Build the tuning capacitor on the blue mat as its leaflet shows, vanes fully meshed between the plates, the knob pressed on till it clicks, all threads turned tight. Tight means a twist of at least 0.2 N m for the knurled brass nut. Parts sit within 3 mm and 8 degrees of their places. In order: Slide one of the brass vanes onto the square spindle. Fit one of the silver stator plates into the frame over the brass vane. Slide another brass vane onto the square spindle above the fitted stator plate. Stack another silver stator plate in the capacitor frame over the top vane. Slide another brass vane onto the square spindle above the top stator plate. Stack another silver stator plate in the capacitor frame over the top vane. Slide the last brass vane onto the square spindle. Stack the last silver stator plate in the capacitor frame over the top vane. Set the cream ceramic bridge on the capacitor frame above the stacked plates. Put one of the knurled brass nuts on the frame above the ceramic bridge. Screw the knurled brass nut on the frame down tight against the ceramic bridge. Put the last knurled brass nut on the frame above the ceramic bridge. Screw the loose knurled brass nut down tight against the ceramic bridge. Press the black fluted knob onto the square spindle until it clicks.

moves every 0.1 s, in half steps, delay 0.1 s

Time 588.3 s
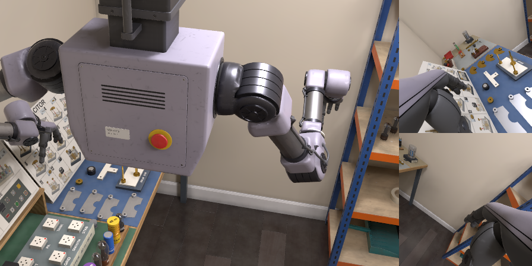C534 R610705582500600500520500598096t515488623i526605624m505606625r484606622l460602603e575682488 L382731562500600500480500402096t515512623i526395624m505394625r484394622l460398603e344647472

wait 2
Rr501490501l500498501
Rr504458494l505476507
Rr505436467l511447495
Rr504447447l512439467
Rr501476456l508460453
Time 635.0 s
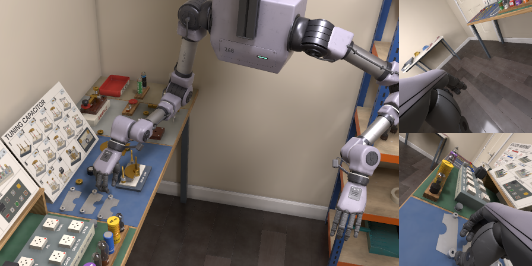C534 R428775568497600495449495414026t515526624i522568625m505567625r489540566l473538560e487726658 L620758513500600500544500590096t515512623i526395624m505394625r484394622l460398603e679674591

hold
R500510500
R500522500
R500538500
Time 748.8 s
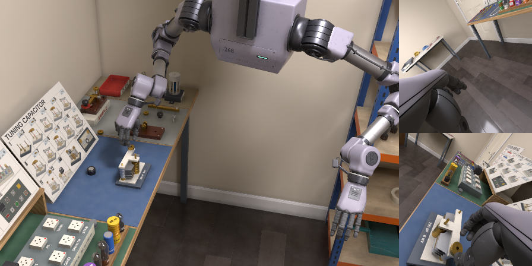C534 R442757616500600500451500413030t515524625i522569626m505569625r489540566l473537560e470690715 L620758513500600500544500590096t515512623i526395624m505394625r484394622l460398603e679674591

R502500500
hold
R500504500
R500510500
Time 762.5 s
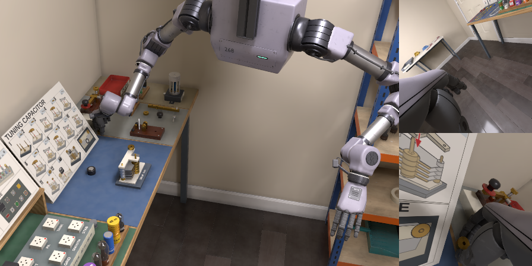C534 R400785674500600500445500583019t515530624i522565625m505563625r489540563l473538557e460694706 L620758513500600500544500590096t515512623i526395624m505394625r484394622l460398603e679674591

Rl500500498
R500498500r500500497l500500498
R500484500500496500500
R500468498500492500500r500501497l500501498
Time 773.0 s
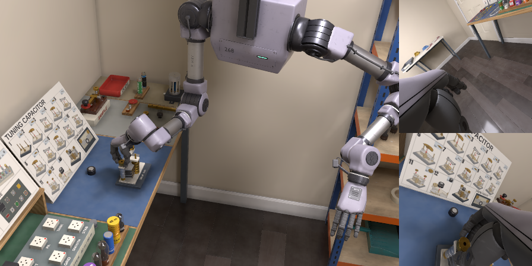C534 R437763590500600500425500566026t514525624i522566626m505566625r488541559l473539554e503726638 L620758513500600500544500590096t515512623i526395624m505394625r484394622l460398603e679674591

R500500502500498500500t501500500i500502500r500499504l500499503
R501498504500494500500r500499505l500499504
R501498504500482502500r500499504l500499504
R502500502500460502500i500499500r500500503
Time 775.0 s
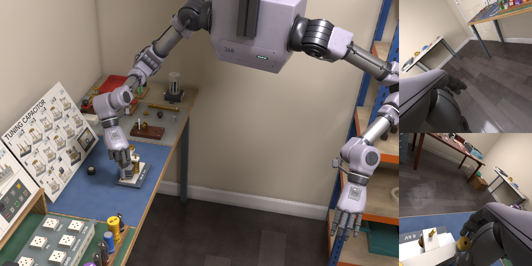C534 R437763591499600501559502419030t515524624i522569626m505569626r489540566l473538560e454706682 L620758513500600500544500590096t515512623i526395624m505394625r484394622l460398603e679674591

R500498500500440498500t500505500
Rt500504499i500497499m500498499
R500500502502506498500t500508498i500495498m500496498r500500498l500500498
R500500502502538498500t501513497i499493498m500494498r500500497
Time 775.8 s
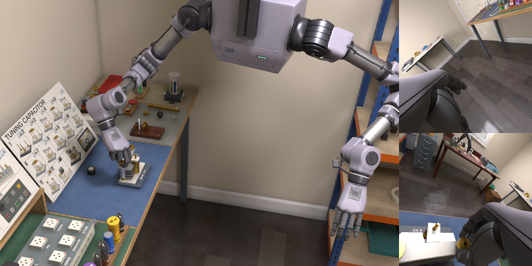C534 R437763591500600501562501421018t515531624i522564625m505565625r489540562l473538557e453706681 L620758513500600500544500590096t515512623i526395624m505394625r484394622l460398603e679674591

R500500500498618502500t501507498i500494498m500495498r500500497l500500498
R500500500500618502500t501505499i500495499m500497499l500500498
R498500500500616502500t500504499i500496499r500501498l500501498
R498500500500618502500t500503499m500498499
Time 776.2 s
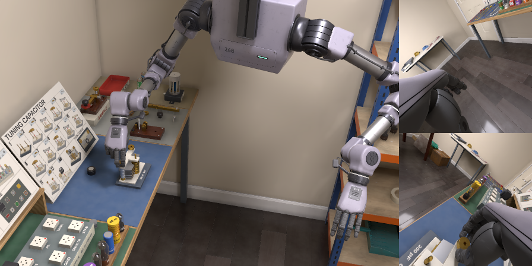C534 R437763591501600500484500401019t515530624i522564625m505564625r489540559l473538554e471713689 L620758513500600500544500590096t515512623i526395624m505394625r484394622l460398603e679674591

R498500502502616502500i500497499r500502500l500501499
R498500502502618500500t500503499r500501501l500501500
R498500502502618500500t500505499i500496499m500497499
R498500502503616503500t500508498i499494498m500496499
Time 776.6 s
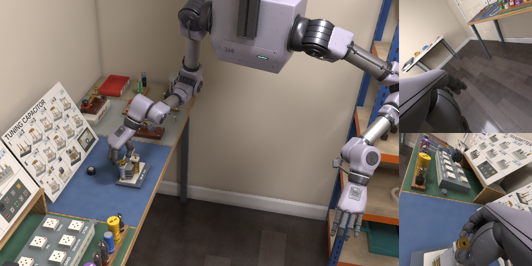C534 R437763590501600499416501445020t516529624i522564625m505564625r488542558l473539553e500724673 L620758513500600500544500590096t515512623i526395624m505394625r484394622l460398603e679674591

R500500502503616503500t501513497i499491498m500494498r500500499l500500499
R500500502502616500500r500501498l500501499
R497500503502608500500t500507498i500495499m500497499r500500499
R497500503502590500500t500501500i500499500m500499500r500500501l500500501
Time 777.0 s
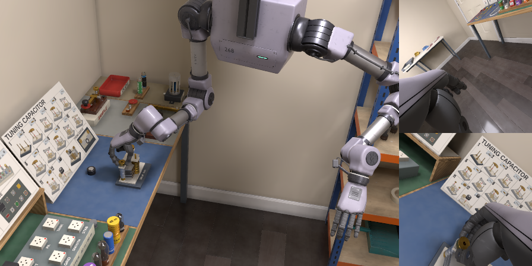C534 R437763590501600499403501524018t516530624i522564626m505563625r488542558l472539552e508726650 L620758513500600500544500590096t515512623i526395624m505394625r484394622l460398603e679674591

R499500504502560500500t500499500i500501500m500501500
Ri500502500m500501500
R502500502502492500500t500500499m500502500
R500500500500460500500t500500499i500502500m500502500
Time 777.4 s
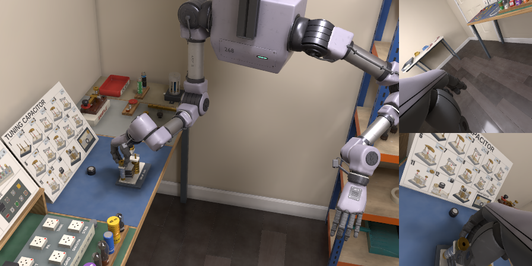C534 R437763590500600500424500565022t515527625i522565626m505564625r488542559l472539553e504726640 L620758513500600500544500590096t515512623i526395624m505394625r484394622l460398603e679674591

R500500500500434500500t500497500i500503500m500504500
R500500502500408500500t500497500
R502500502500392500500
R502500502500384500500i500502500r500499503l500499502
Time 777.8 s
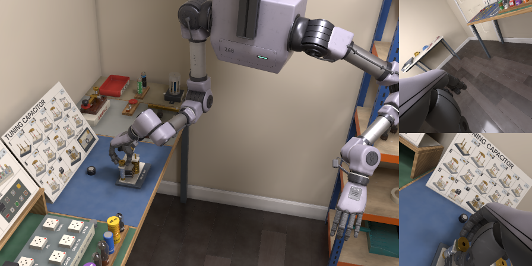C534 R437763590500600500404500528027t515525624i522567626m505567625r488542559l472539553e508726649 L620758513500600500544500590096t515512623i526395624m505394625r484394622l460398603e679674591

R500498500498382500500m500501500r500499504l500499504
R498498500498382500500r500499505l500499504
R500498500498382500500r500499504l500499504
R500498500496382499500r500499503
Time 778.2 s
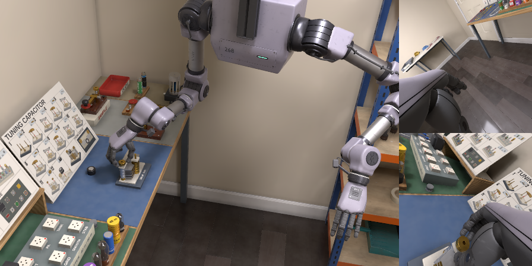C534 R437763591500600501414501448030t515524624i522569626m505569625r489541563l473538557e502725671 L620758513500600500544500590096t515512623i526395624m505394625r484394622l460398603e679674591

R500498500496384499500
R500498502498382500500
R502498500498380498500
R500498500499384496500
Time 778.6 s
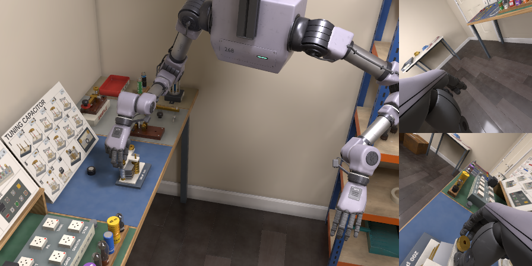C534 R437763591499600501481501402030t515524624i522569626m505569625r489540566l473538559e474714688 L620758513500600500544500590096t515512623i526395624m505394625r484394622l460398603e679674591

R498496500499384496500
R498496500498382498500
R500496498498388498500t500502500i500496499m500498500
R502498498498408498500t500504500i499495499m500496500
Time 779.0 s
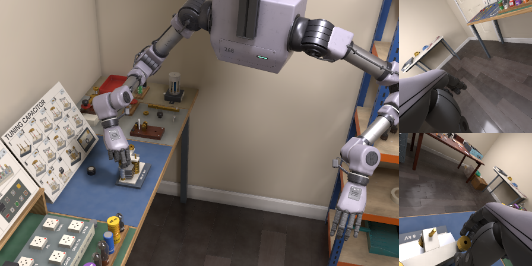C534 R437763591499600501558501419030t515524624i522569626m505569625r489540566l473538559e454706682 L620758513500600500544500590096t515512623i526395624m505394625r484394622l460398603e679674591

R502498498500438498500i500495500
R500498500502472498500t500503500m500497500
R498498500502506498500t500501500i500501500m500499500
R500500502500540498500t500506499i500498499m500497499r500500499l500500499
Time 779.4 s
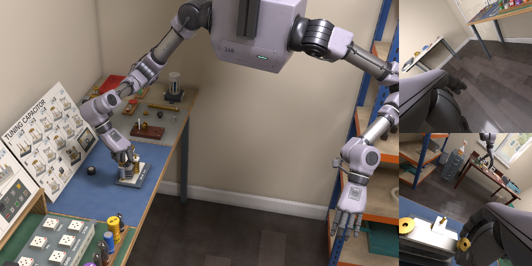C534 R437763591500600500589500454022t515528624i522564625m505566625r489540566l473538559e453710669 L620758513500600500544500590096t515512623i526395624m505394625r484394622l460398603e679674591

R500500502500566500500t501511497i500495498m500495498r500500497l500500497
R500500502500592500500t501513497i500494499m500494498
R500500500500610500500i499493498m500492497r500500497
R502500500498616502500r500500497l500500498
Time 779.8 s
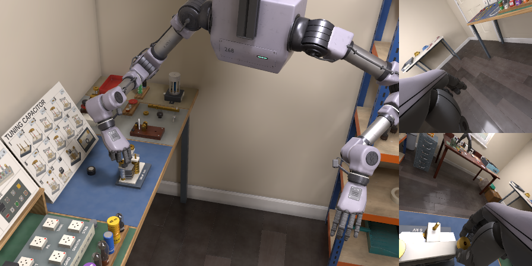C534 R437763591500600501562501421019t515531623i522564625m505565625r489540563l473538557e453706681 L620758513500600500544500590096t515512623i526395624m505394625r484394622l460398603e679674591

R500500498498618502500l500500498
R500500498498618502500r500500497l500500498
R498500500500618502500r500501497l500501498
R498500500500618502500
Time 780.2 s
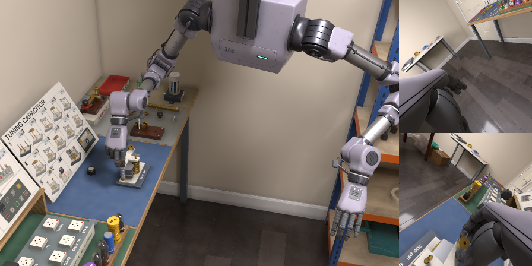C534 R437763591501600500485500401018t516531624i522564625m505564625r489540560l473538555e471712689 L620758513500600500544500590096t515512623i526395624m505394625r484394622l460398603e679674591

R498500502502618502500
R498500502502616502500m500494498r500501498l500501498
R498500502502618502500
R498500502502616502500
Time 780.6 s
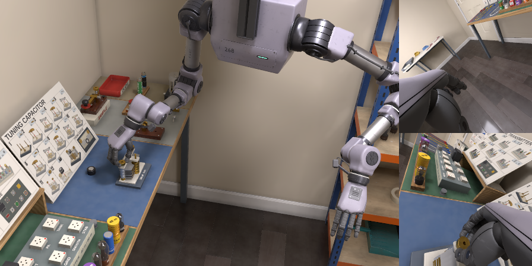C534 R437763590501600499411501455018t516531624i522564625m505564625r488542557l473539552e505725667 L620758513500600500544500590096t515512623i526395624m505394625r484394622l460398603e679674591

R497500503504614501500
R497500503502616500500
R497500503502610500500t500507498i500496499m500497499r500501500l500501500
R497500503502588500500t500501500i500499500m500499500r500501500l500501500
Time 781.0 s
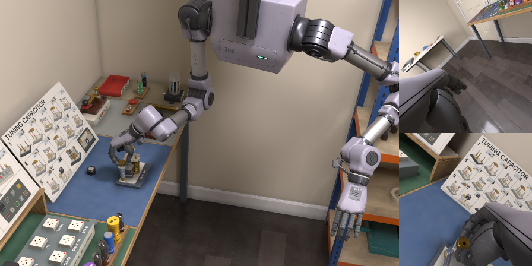C534 R437763590501600499403501525018t516530624i522564625m505563625r488542556l472539551e508726650 L620758513500600500544500590096t515512623i526395624m505394625r484394622l460398603e679674591

R497500503504562501500t500500499i500501500m500501500r500499500l500499500
R499500504502530500500t500500499m500501500r500499500l500499500
Rt500501500i500502500m500502500
Rt500501500i500502500m500502500
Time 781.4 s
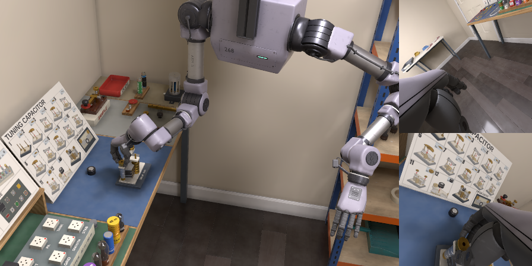C534 R437763590500600500425500566022t516527624i522565625m505564625r488542556l473539551e503726639 L620758513500600500544500590096t515512623i526395624m505394625r484394622l460398603e679674591

Rt500499500i500503500m500503500
R498500500500498500500i500502500m500503500
R498500500500494500500i500501500
R498498500500482500500
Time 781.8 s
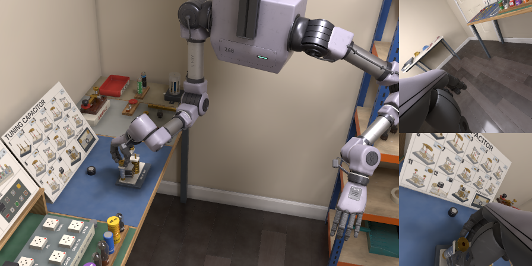C534 R437763591500600500425500566026t516526624i522568625m505567625r488542556l473539551e503726639 L620758513500600500544500590096t515512623i526395624m505394625r484394622l460398603e679674591

R500498500500460500500t501500500
R500500500500434500500
R502502502500408500500
R502502502500394500500
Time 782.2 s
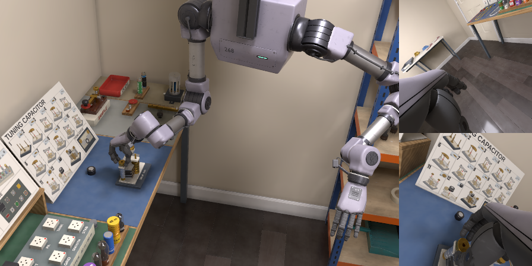C534 R436763590500600500410500543027t516526624i522568625m505568625r488542556l473539551e506726645 L620758513500600500544500590096t515512623i526395624m505394625r484394622l460398603e679674591

R502500502500384500500
R500498500498382500500t499500500r500499503l500499503
R500498500498382500500t499499500i500501500m500501500r500499505l500499505
R500498500498384500500r500499505
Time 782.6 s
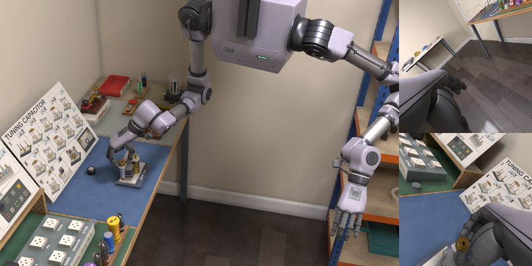C534 R437763591500600501406501466027t516526624i522568625m505568625r488541557l473539552e505726665 L620758513500600500544500590096t515512623i526395624m505394625r484394622l460398603e679674591

R500498500498384500500r500499506l500500505
R500498502498384498500r500500505
R500500502498384498500r500500504
R500500502498382498500i500501500
